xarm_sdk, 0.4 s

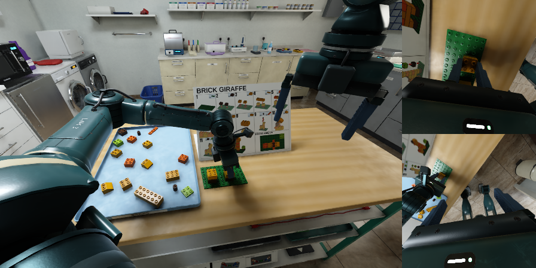R 444 6 315, 0 0 -100, 0 -100 0, 110. L 470 163 47, 14 -16 -98, -75 -66 0, 31. Base. Camera 103 47 482, 68 43 -59, 54 -84 0
right.set_servo_cartesian([444.0, 5.9, 314.7, 180.0, 0.1, 0.0])
right.set_gripper_position(850)
left.set_servo_cartesian([470.0, 163.3, 47.0, -179.8, -12.2, -48.8])
left.set_gripper_position(236)
base.move(0.0, 0.0, 0.0)

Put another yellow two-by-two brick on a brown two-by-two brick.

right.set_servo_cartesian([443.7, 6.1, 315.4, 180.0, 0.0, 0.0])
left.set_servo_cartesian([468.9, 163.0, 47.1, -179.8, -12.1, -48.8])
left.set_gripper_position(336)
base.move(-0.1, 0.0, 0.0)
